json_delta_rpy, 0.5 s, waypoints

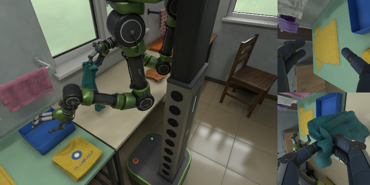R 401 175 507, 20 74 -64, 11 -67 -73, 0, tips 0 -8 141, 12 8 144, -12 8 144. L 334 562 387, 57 69 -44, -14 -45 -88, 70, tips 0 44 146, 12 -44 147, -12 -43 147. Base. Camera -326 715 979, 46 -64 -62, -82 -57 -3

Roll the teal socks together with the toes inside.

{"right": {"position": {"x": 13.7, "y": -49.8, "z": -48.6}, "rotation": {"roll": -2.2, "pitch": 1.2, "yaw": 0.0}, "thumb": {"thumb_x": 0.0, "thumb_y": 16.9, "thumb_z": -9.0}, "index": {"index_x": 0.0, "index_y": -13.7, "index_z": -6.2}, "middle": {"middle_x": 0.0, "middle_y": -14.3, "middle_z": -6.4}}, "left": {"position": {"x": -0.2, "y": -0.1, "z": 0.1}, "thumb": {"thumb_x": 0.0, "thumb_y": -0.2, "thumb_z": -0.4}, "index": {"index_x": 0.0, "index_y": -0.3, "index_z": -0.1}, "middle": {"middle_x": 0.0, "middle_y": -0.4, "middle_z": 0.1}}}
